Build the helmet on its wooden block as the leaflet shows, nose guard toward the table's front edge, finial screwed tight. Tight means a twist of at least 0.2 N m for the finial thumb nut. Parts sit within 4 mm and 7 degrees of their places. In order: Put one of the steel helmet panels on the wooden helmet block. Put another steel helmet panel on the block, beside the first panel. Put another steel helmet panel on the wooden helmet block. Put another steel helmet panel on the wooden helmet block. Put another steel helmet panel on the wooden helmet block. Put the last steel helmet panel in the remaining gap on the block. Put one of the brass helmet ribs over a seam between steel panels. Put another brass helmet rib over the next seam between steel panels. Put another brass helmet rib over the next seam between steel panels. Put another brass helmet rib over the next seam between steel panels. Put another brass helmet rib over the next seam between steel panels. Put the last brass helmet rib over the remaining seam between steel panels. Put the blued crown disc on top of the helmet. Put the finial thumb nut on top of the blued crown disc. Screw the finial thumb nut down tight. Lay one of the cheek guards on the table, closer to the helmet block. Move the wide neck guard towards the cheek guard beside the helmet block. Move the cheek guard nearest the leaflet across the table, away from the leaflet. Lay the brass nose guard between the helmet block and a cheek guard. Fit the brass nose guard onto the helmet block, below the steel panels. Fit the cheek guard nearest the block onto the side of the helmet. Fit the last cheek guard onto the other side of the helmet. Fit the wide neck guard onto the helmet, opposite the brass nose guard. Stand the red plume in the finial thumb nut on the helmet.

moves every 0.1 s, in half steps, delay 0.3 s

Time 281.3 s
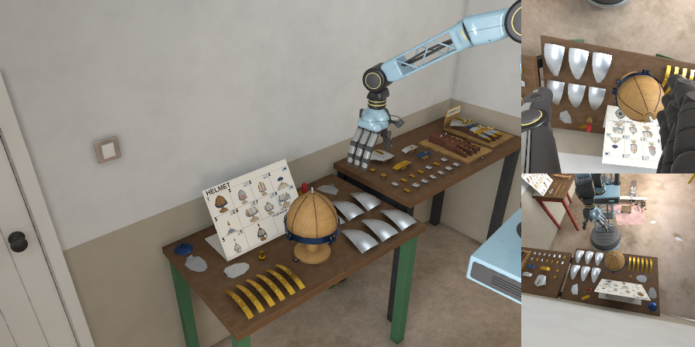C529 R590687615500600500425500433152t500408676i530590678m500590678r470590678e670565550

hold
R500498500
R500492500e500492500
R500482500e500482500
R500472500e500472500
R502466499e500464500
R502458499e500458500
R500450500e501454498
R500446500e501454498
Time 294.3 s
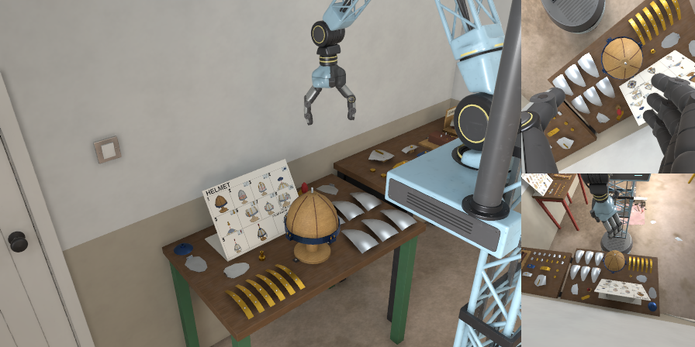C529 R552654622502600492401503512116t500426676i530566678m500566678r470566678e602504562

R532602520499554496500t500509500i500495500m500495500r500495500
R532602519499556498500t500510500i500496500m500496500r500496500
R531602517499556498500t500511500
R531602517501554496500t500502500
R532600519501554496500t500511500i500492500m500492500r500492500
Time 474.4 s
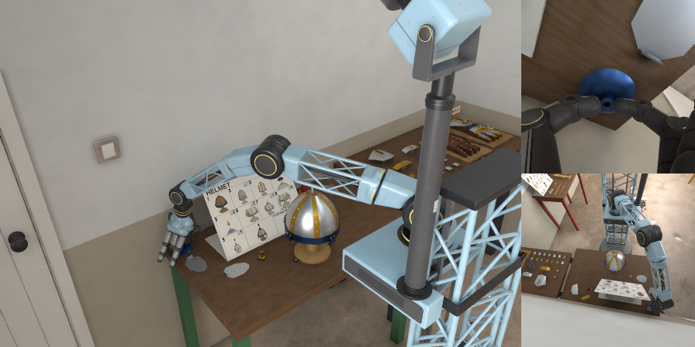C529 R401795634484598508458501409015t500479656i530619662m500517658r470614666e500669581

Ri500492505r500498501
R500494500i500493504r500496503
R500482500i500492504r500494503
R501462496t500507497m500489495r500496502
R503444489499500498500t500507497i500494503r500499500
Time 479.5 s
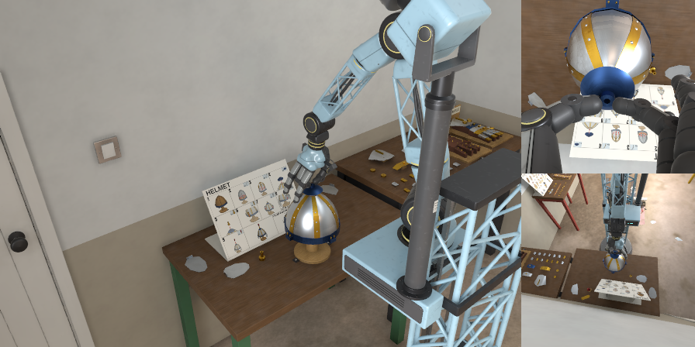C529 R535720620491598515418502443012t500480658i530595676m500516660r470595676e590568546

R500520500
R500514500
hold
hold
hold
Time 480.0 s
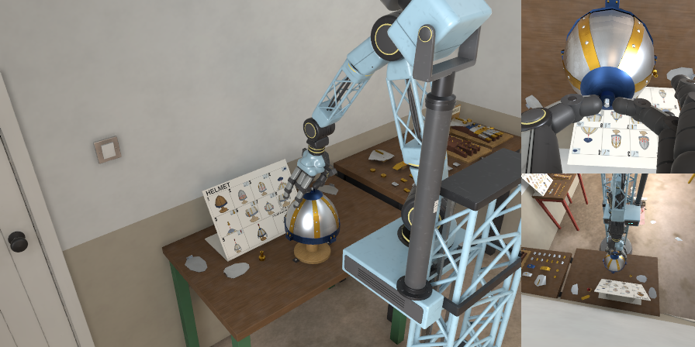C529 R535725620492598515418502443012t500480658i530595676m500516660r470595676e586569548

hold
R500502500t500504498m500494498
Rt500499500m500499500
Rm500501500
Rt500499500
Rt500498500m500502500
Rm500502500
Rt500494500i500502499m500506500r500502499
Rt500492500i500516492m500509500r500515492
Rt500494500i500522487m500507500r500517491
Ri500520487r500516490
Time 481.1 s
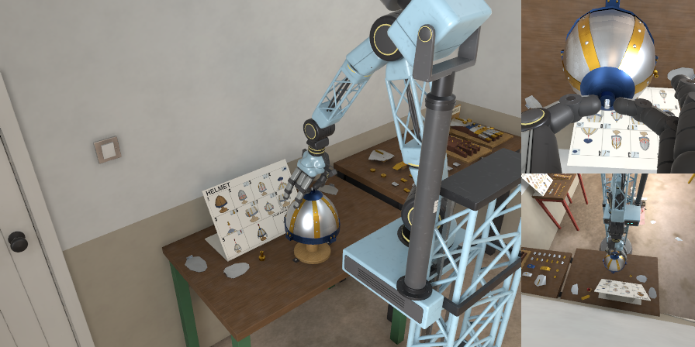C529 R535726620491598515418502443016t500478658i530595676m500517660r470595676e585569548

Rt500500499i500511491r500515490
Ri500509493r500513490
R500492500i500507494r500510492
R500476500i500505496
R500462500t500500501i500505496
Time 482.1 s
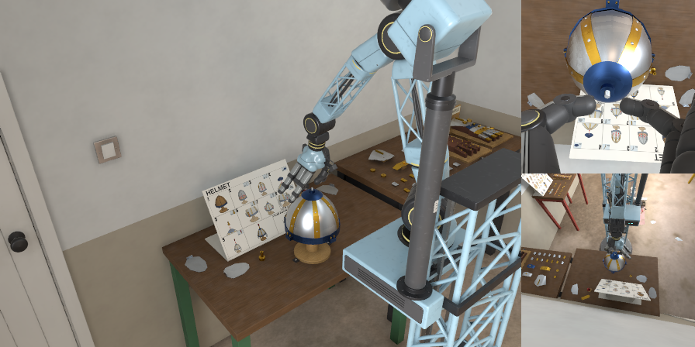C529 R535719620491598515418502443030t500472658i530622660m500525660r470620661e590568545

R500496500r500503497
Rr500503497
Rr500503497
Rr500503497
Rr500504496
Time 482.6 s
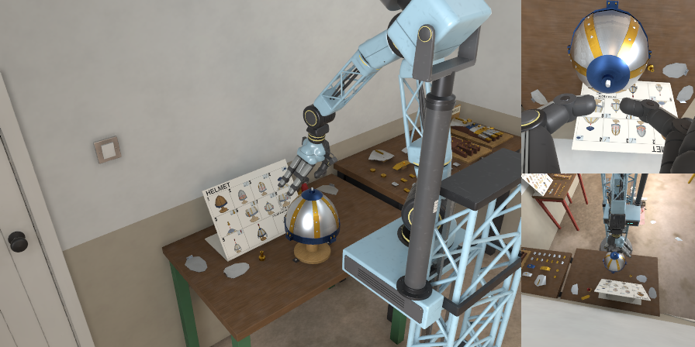C529 R535713620491598515418502443030t500472658i530624657m500525660r470618663e594567543

Rt500498503m500503503r500503497
Rt500486512m500516513r500503497
Rt500462521m500540520
Rt500447517m500550516
Rt500452507m500544506
Rt500471499m500528499
Rt500483496m500515497
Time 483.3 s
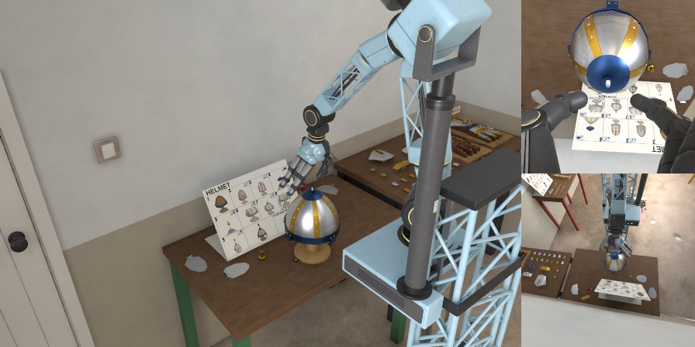C529 R535713620491598515418502443077t500451675i530625657m500551677r470613667e594567543

hold
Rr500506495
R498500501t500501499m500497500r500512490
R496502501t500506500m500493500
R492504502502498499500t500509500m500490500
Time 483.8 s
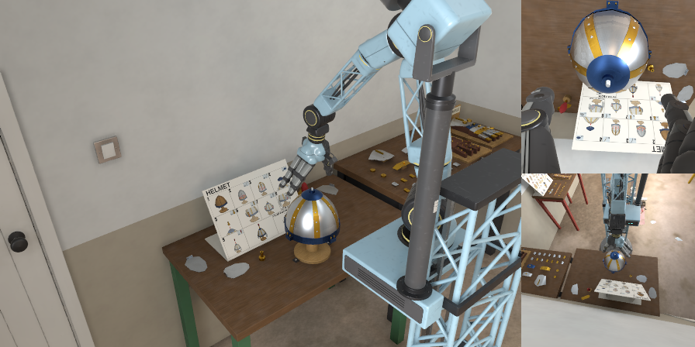C529 R535713620491598515418502443152t500409676i530625657m500590678r470613667e594567543

R492504502t500510500m500490500
R492504500t500510500m500490500
R492504502500498500500t500508500m500490500
R492504502t500507499m500489499
R492504502499498498500t500506499m500489499
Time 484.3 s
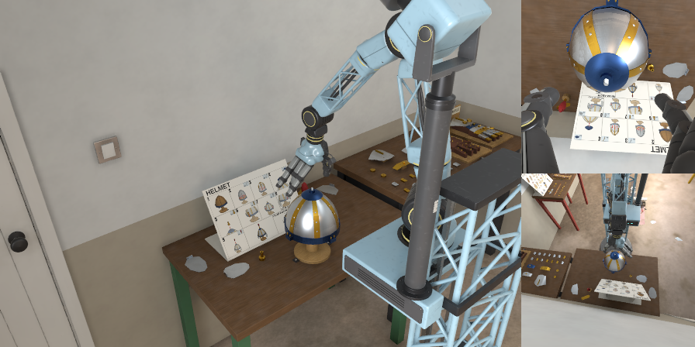C529 R534714620492598516418502442136t500419676i530625657m500578678r470622659e593567543

R492504500t500506499m500489500
R492504502500498500500t500507499m500489500
R492504502500498500500t500508500m500489501
R494504502t500509500m500488500
R482510503501496498500t500509500m500488500
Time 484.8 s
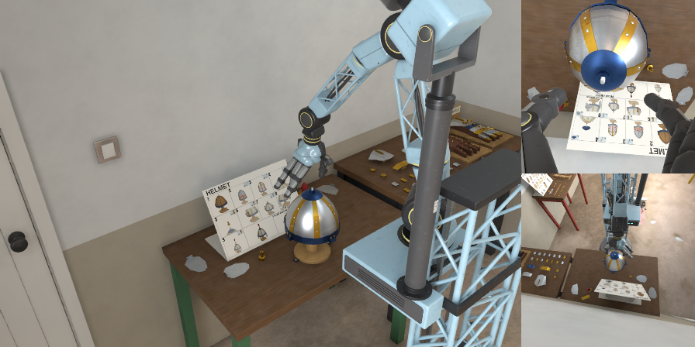C529 R532715620492598516419503441110t500429676i530625657m500562678r470623659e591567544

R466520505501492498500t500509500m500488500
R452528506503490495500t500509500m500489500
R448530507503488495500t500509500m500489500
R450532505501488496500t500509500m500488500
R452534504499490496500t500510500m500488500
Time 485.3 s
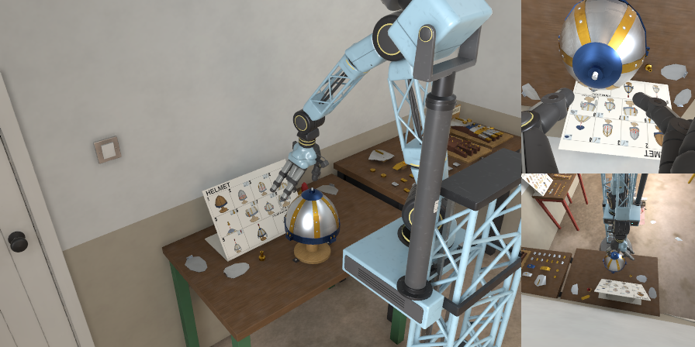C529 R527718621493598516422505438081t500440676i530625657m500545678r470623659e586569546

R453536504499490496500t500511500m500488500
R451536502501490498500t500512500m500495500
R453536502501490498500t500512500m500495500
R455538501499492498500t500512500
R459542500498492499500t500512500m500498500
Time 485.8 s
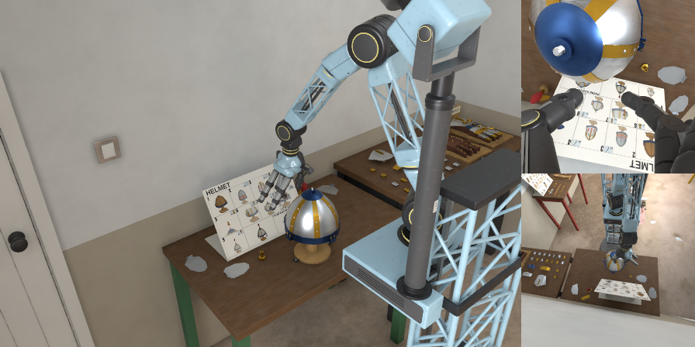C529 R514727623496599516429508430051t500453676i530625657m500528678r470623659e571574552

R460544498498494499500t500508500e448528516
R462546496498494499500t500502499i500499501m500494498r500501499
R463546493498494499500t500501500i500501500m500499500r500502498
R469548494498496499500t500504500m500501500
R473550491496498499500t500502500i500499500m500499500
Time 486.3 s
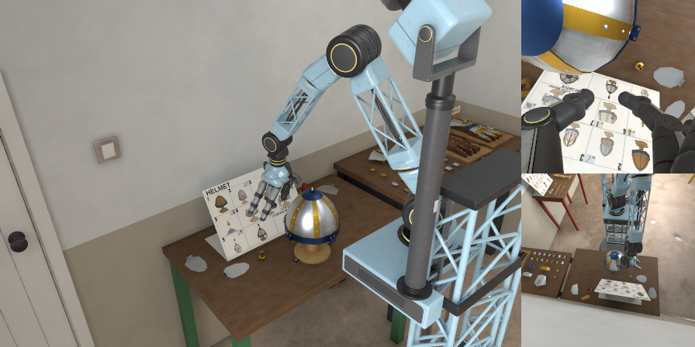C529 R503737623498599514434509426033t500469676i530625657m500525678r470623659e558581558

R474552486496498499500t500506498i500496503m500491497r500499500
R476552488496498499500t500502500i500501499m500501500r500503497
R478552487496498501500t500502500i500504497m500499500r500503497
R480554487494500502500t500501501i500505496m500506502
R480554487494500500500i500504496r500505496
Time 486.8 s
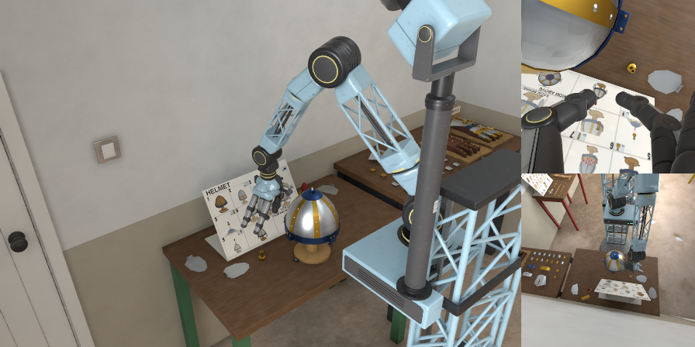C529 R495750620499599511436508424024t500472675i530619662m500519676r470620661e546589563

R481554484494500500500
R481554484494500500500r500505496
R484554486i500504496r500502498
R482554486494502502500e468538519
R483554484494502502500r500501499e470538520
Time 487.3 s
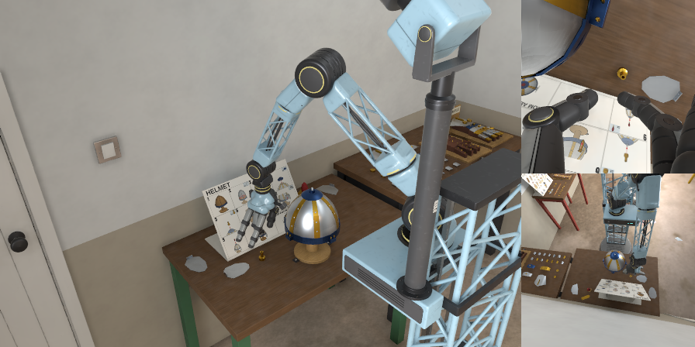C529 R490765616500600506436505423027t500473676i530622660m500524678r470623658e537598569

R485550483494500502500
R488546487494500502500r500503497
R491532490i500504496
R497518495
hold
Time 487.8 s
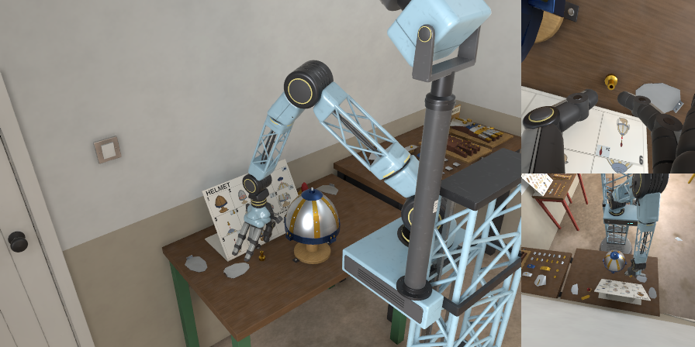C529 R485778613500600501436501423027t500473676i530622659m500524678r470623659e529607574

hold
hold
hold
R501514502
R499528502
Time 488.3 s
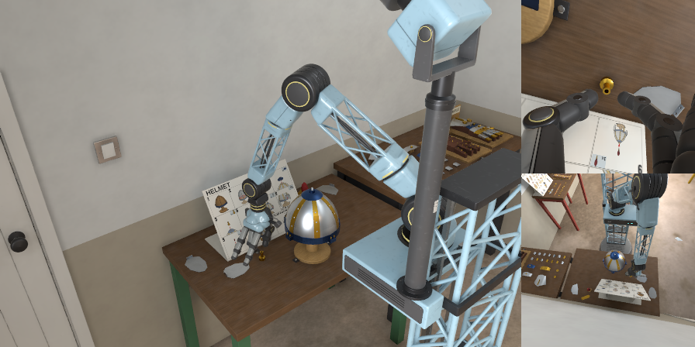C529 R484782612500600500435500424027t500473676i530622659m500524678r470622659e528611577

R499534502
R499526502
R502524501
R500522500
R500514500
hold
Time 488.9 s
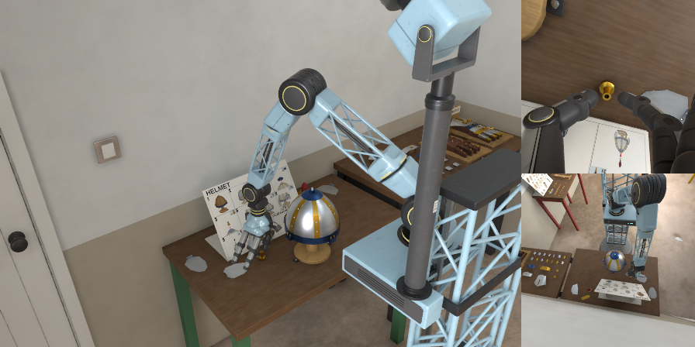C529 R484787612500600500435500424027t500473676i530622659m500524678r470622659e525615579

hold
Rt500501500i500503497m500498500r500503498
Rt500505500m500495500
hold
Rt500505500i500503497m500495500
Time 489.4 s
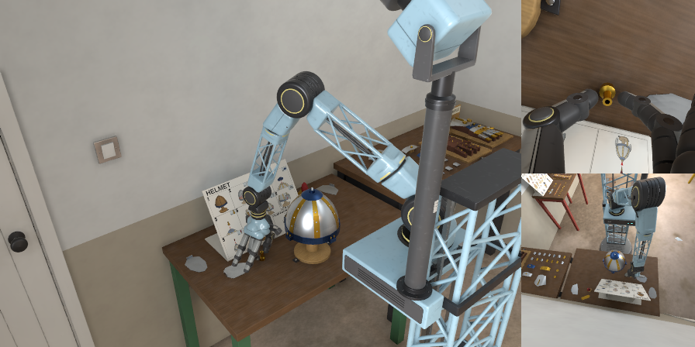C529 R484790612500600500435500424027t500473676i530622659m500524678r470622659e524617580

Rt500505500m500495500
Rt500505500m500495500
Rt500505500m500495500
Rt500505500m500495500
Rt500501500m500499500
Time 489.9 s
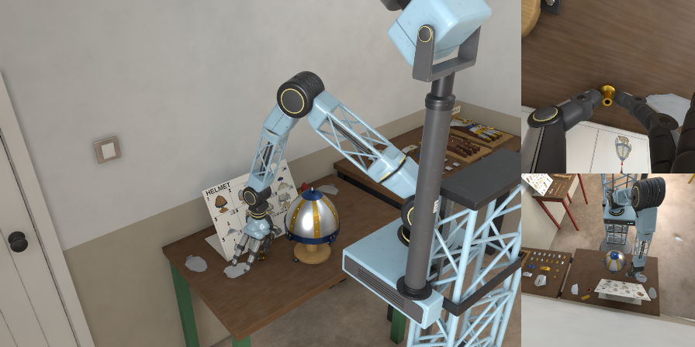C529 R484790612500600500435500424016t500479676i530621660m500518678r470624657e524617580

Rt500504498i500503497m500493497r500498502
Rt500508497i500499501m500486494r500493506
Rt500511495i500495504m500482492
Ri500493506r500492506
Rt500512495i500492506r500492506
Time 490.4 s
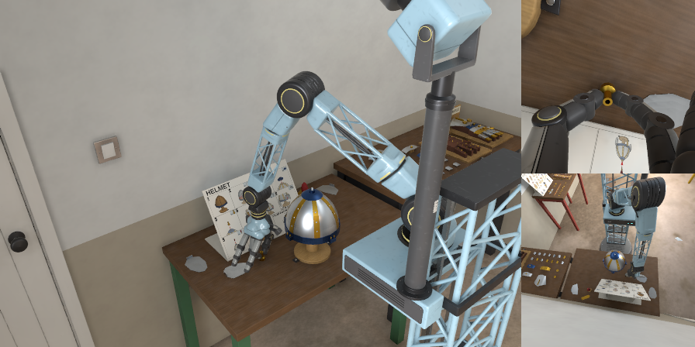C529 R484790612500600500435500424008t500482676i530620661m500514678r470624658e524617580

Rt500511496i500493505r500492506
Ri500495503r500492505
Rm500483492r500492505
R500496500i500501499r500492505
R500486500r500492505
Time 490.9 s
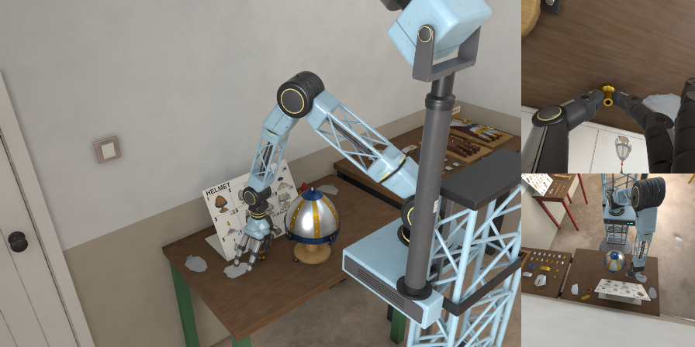C529 R484790612500600500435500424006t500483675i530608670m500513678r470612667e524617580

R502472499r500492505
R504452501500498500500
R509432502500492500500
R522414505498482501500e552438484
R535402505496472501500
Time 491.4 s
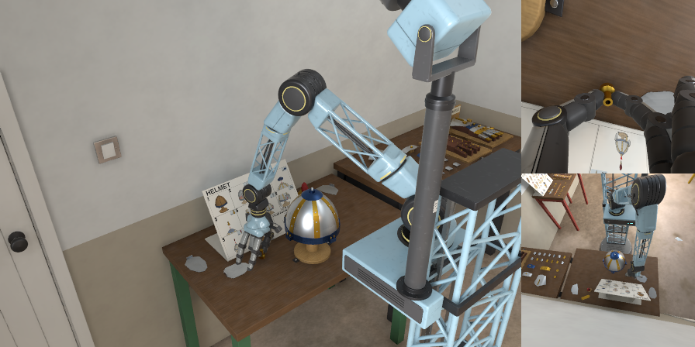C529 R484787612500600500436500424006t500483675i530603673m500513678r470600674e525615579

R541396508496466501500
R545394507496464499500
R547394506498464499500
R549394506498464501500
R552396507496464501500
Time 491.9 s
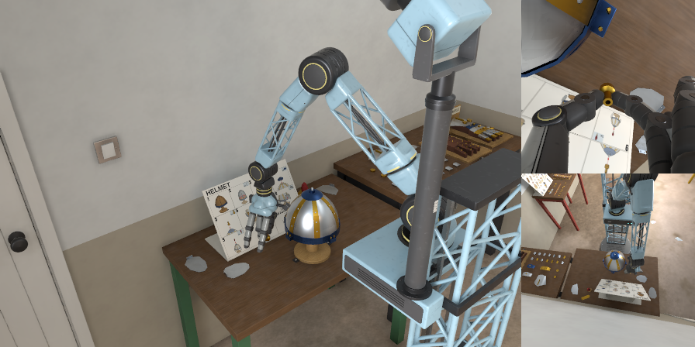C529 R492763613499600499453498412006t500483675i530603673m500513678r470598676e540599577

R554398509496464501500
R558400510498462501500e585448463
R564404508500462500500
R570410508499464498500
R578418513499464498500
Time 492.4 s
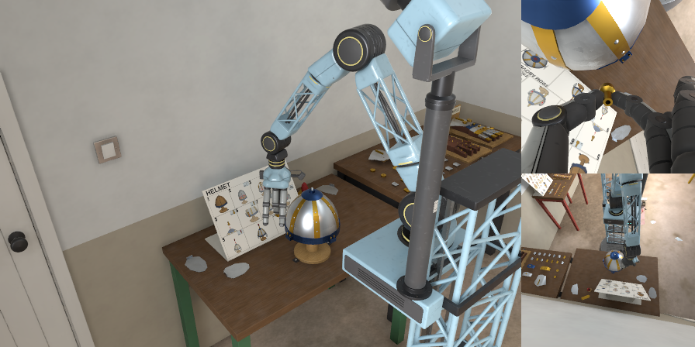C529 R505737615498600497484496401006t500483675i530603673m500513678r470598676e565582572

R582428514499464498500
R582442512499468496500
R567460509499476496500
R546476509499484496500
R524488504499492496500
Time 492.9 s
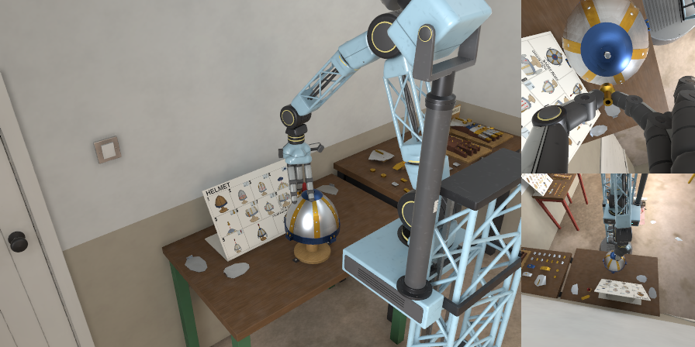C529 R524716617499600497516497401006t500483675i530603673m500513678r470598676e586571560

R509496502
hold
hold
hold
R509502502
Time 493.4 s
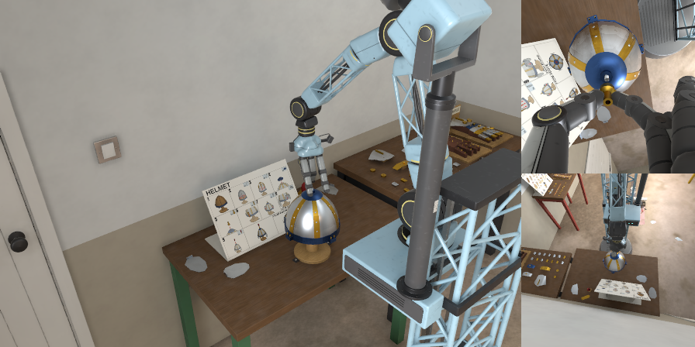C529 R532711618502600497526496403006t500483675i530603673m500513678r470598676e592569555

R518504506500498500500
R520508507
R514510505
R505512503
R500512500
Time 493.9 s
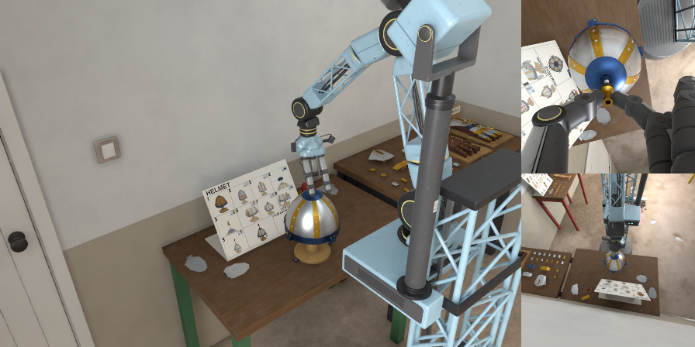C529 R535712619502600497527496404006t500483675i530603673m500513678r470598676e592569555

R500510500
R500508500
R500504500
R500502500
hold
